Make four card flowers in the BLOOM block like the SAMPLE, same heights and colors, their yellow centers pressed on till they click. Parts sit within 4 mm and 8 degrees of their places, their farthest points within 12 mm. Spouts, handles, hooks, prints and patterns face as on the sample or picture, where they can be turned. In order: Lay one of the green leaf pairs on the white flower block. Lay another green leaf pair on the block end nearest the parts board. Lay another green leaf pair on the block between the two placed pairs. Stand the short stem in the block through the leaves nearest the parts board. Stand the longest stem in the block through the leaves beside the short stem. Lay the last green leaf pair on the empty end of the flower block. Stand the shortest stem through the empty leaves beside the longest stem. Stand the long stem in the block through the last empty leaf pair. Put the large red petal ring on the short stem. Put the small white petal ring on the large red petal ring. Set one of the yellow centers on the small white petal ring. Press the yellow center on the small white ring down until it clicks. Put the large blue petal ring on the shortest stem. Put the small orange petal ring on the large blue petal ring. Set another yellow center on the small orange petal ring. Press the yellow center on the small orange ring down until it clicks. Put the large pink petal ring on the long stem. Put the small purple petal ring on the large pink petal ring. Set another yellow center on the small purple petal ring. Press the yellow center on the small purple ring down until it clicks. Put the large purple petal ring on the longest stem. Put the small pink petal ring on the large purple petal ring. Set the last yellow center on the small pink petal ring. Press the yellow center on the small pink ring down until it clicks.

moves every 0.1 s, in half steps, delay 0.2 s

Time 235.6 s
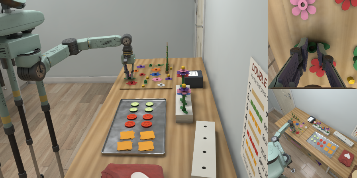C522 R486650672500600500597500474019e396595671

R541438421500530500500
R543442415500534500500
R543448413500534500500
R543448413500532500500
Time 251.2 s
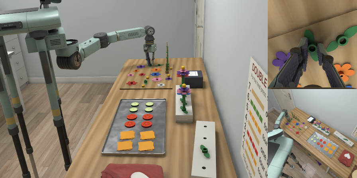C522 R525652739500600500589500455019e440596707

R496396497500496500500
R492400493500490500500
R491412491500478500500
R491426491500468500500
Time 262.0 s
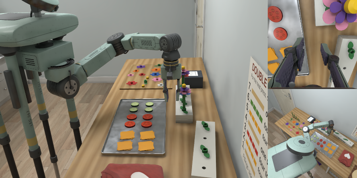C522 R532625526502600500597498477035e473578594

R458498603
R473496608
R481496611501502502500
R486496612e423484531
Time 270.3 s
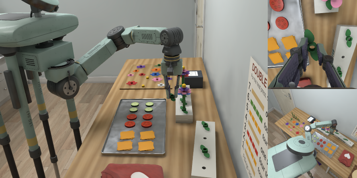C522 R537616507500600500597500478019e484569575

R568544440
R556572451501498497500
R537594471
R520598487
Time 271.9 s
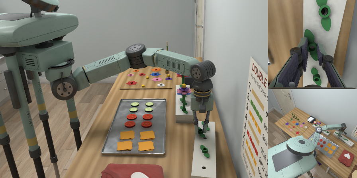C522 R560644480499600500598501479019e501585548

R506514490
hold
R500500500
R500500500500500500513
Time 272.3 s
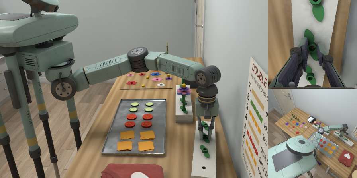C522 R562647477500600500598500479019e502587544

hold
hold
hold
hold
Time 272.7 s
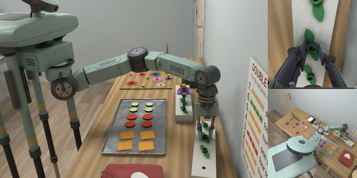C522 R562647477500600500598500479032e502587544

hold
R500468500500500500493
R500434500
R500402500
R497392504500502500500
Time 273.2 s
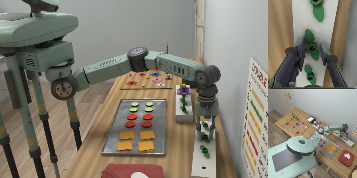C522 R562642477500600500598500479028e502584544

R495388512500506500500
R491392525501510502500
R486396542501520502500
R481408553500526500500
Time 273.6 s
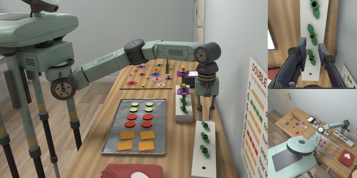C522 R561620478500600500597500476025e498573542

R482434551500524500500
R485460540501518502500
R492482523501510502500
hold
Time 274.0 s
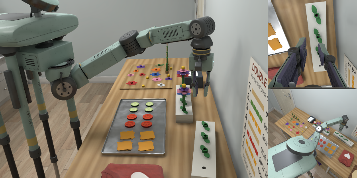C522 R558603488501600500593499462025e495567547

R500500500
hold
B500501501
B499503506
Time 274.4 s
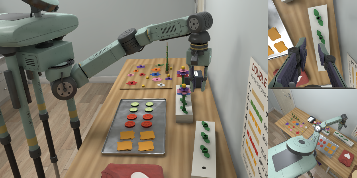C522 R557601491500600500591500458025e494566549

B498507515
B496511526
B494516538
B492520547
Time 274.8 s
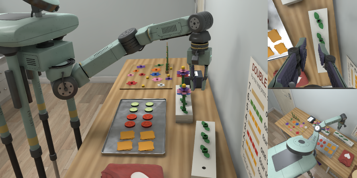C522 R559601495500600500592500460025e494566553

B491525557
B490528564
B489530570
B488531574
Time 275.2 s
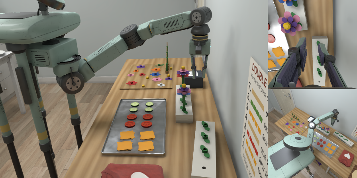C522 R568601537500600500597500475025e495566588

B487532577
B487533577
B487532575
B488531573
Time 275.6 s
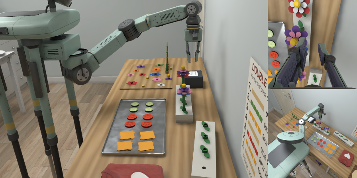C522 R570601597500600500600500497025e487566632

B489530570
B490528566
B491525559
B492521550
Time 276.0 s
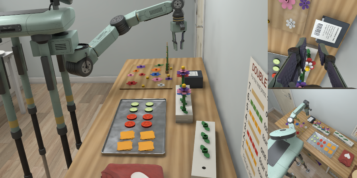C522 R558601654500600500598500519025e471566669

B494517540
B495513531
B497509520
B499504508
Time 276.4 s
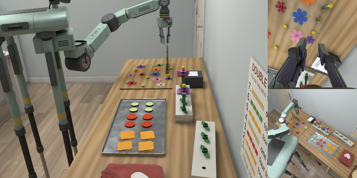C522 R545601689500600500595500532025e457566689

hold
hold
hold
hold
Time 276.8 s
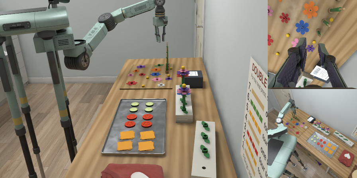C522 R542601695500600500594500535025e456566692

hold
hold
R515520519
R533544539500498500500
R545568553500496500500
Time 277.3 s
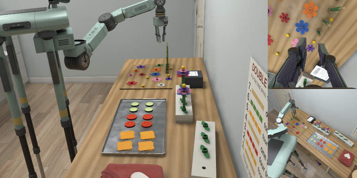C522 R542601695500600500594500535025e456566692

R543576554
R531570540
R517556523
R507532508
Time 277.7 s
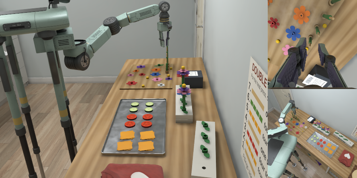C522 R550613704499600499593501536025e463574690

R501510502
R500500500500498500500
hold
R500502500500500500500
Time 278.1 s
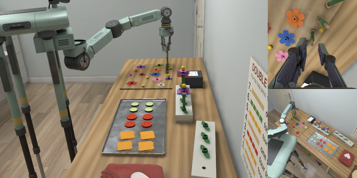C522 R552621707500600500593500536025e465578691

hold
hold
hold
hold
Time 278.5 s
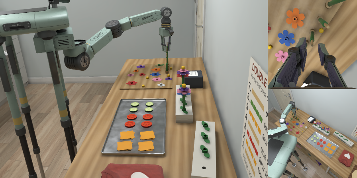C522 R552621707500600500593500537025e465578691

hold
R502498499
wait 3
R501522497
R501546497
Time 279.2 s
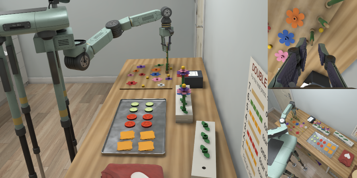C522 R552621707500600500593500537025e465578691

R502560499
R500562500
R499552498
R500540500
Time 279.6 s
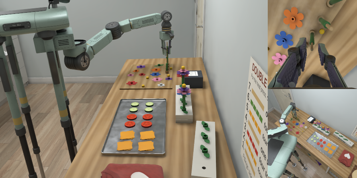C522 R552629707500600500593500537025e464581693

R500524500
hold
hold
R500498500500500500482
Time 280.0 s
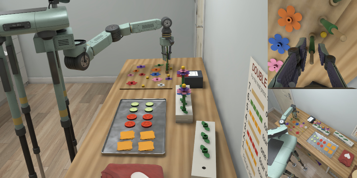C522 R552638707500600500593500537025e463585695

hold
hold
hold
hold
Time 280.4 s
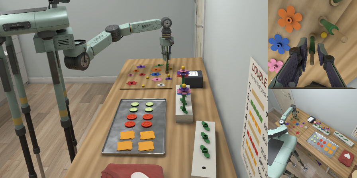C522 R552638707500600500593500537015e463585695

hold
R500500500500500500497
R500500500500500500497
R500500500500500500497
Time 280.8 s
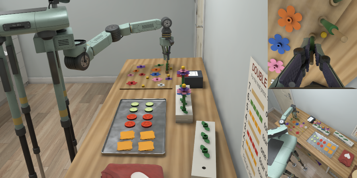C522 R552638707500600500593500537009e463585695

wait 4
R500474500
R500444500
R498416501
R496402502
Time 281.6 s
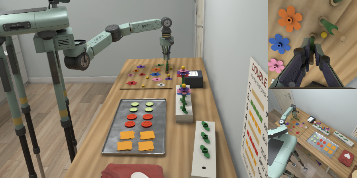C522 R552634707500600500593500537009e464583694

R490398510500496500500
R482400517500492500500
R469408526500488500500
R463420532500484500500
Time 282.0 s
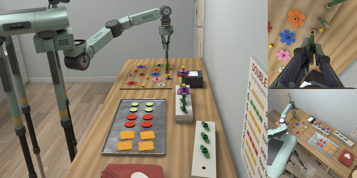C522 R551614708500600500592500538009e465574689

R463442532500486500500
R470466525501490502500
R484484516501494502500
R496496505
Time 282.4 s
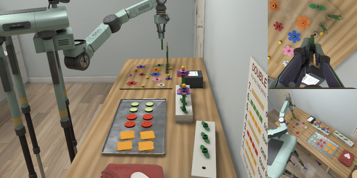C522 R544599714500600500589500546009e463568688

hold
hold
B500500499
B501498494
B501495485
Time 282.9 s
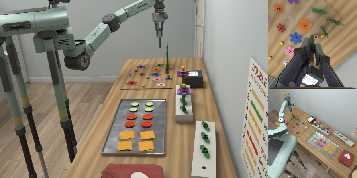C522 R542597715500600500587500549009e462567688

B502491474
B503487463
B504484453
B504481444
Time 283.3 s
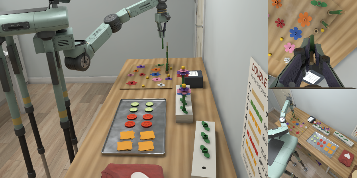C522 R547597706500600500589500545009e466567682

B505478438
B505476432
B505475427
B505474423
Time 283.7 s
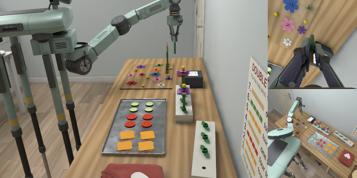C522 R564597668500600500595500530009e480567657

B505474422
B505474424
B505475427
B505475428
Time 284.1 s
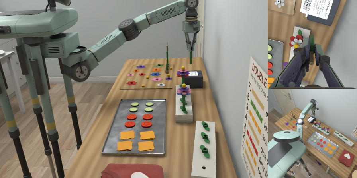C522 R576597609500600500600500508009e492567617

B504477433
B504480441
B504483449
B503486459
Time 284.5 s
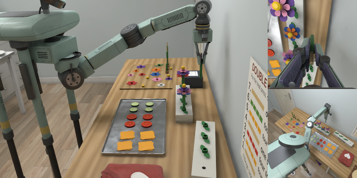C522 R575597547500600500599500484009e495567571

B503489467
B502493478
B501496489
hold
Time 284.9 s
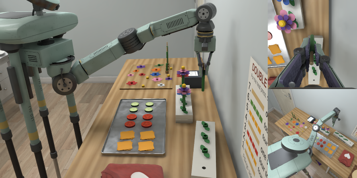C522 R570597520500600501597500474009e493567556

hold
hold
hold
hold
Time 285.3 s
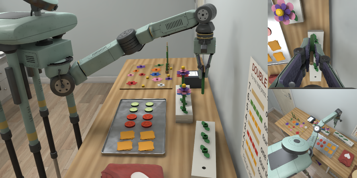C522 R568597515500600500596500472009e493567552

R495528487
R491560475500502500500
R491588475
R495598482500502500500
